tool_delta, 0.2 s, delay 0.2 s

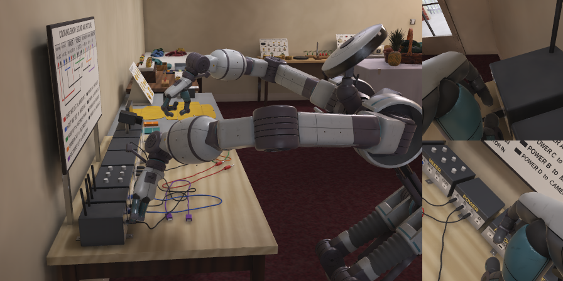R -152 479 1869, 1 100 -1, -90 0 -44, 14, tips 24 34 133, 26 82 135, 9 54 92. L -248 653 1246, -35 94 -4, -12 0 99, 5, tips 24 -40 133, 26 -77 135, 9 -54 92. Base. Camera 702, 0 30 95, 100 0 0

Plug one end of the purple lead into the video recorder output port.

R582525529500506509506t500496500i500503500m500501499 L488489431495498513500t500500500i499500500m500499499 B500500500
